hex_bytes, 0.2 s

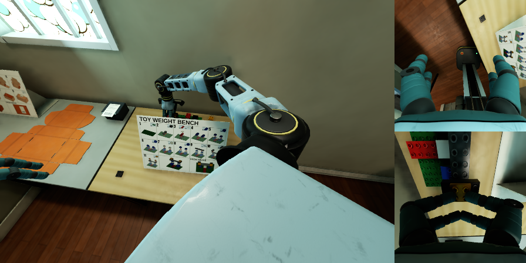R -158 593 550, -1 100 -1, -17 -1 -98, 12, tips 19 -13 109, 19 14 109, -19 6 108, -19 -5 107. L -412 302 55, 0 100 0, 62 0 79, 112, tips 19 66 131, 19 -66 131, -19 -66 131, -19 66 131. Base. Head -52 54. Camera 1485, 0 81 59, 100 0 0

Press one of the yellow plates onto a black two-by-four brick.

802807838800800800FFF8008008008008008008008008008008008007FD7FC7FF800800800000800800800800800800800800800800800800800800800800800
